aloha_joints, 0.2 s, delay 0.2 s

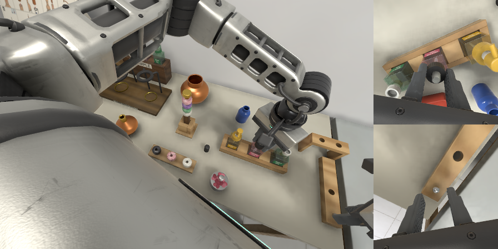R joints 64 66 -86 120 -110 78 -4, 349 -265 60, 0 0 -100, 86 -51 0, 35. L joints 91 10 -110 94 -91 71 -118, 391 -15 87, 0 0 -100, 39 92 0, 28. Torso joints 392. Base. Head 37 57. Camera 96 42 502, 43 33 -84, 60 -80 0
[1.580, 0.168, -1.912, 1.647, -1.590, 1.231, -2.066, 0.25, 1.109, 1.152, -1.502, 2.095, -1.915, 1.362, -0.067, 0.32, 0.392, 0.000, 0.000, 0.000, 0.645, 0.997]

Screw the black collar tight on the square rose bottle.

[1.578, 0.168, -1.913, 1.646, -1.591, 1.230, -2.075, 0.35, 1.109, 1.152, -1.502, 2.095, -1.915, 1.362, -0.067, 0.32, 0.392, 0.000, 0.000, 0.000, 0.644, 0.997]
